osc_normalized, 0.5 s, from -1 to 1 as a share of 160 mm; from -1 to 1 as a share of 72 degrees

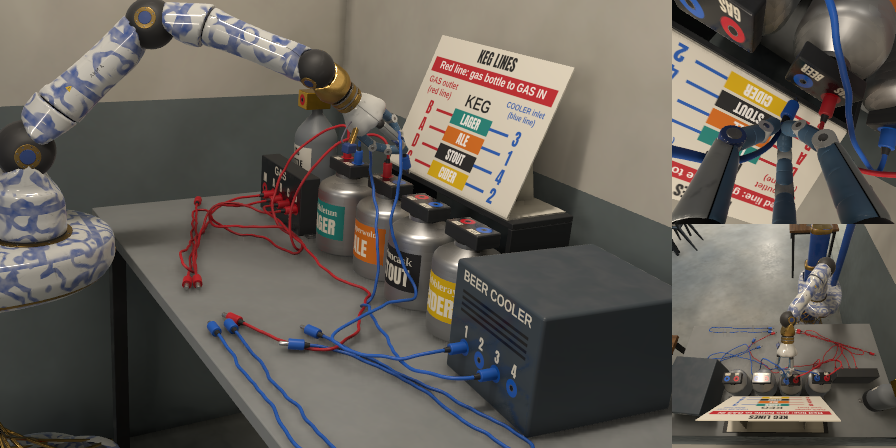R 750 -233 1045, 77 -4 -64, 3 100 -3, 1, tips 0 -13 147, 5 2 147, -6 5 146. Base. Camera -202 -1684 1478, 46 82 -33, 88 -47 6

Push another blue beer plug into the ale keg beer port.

[0.002, 0.004, -0.004, 0.000, 0.005, 0.001, 1.00, 0.000, -0.006, 0.002, 0.015, 0.010, 0.006, -0.012, 0.006, 0.006, 0.000, 0.000, 0.000]
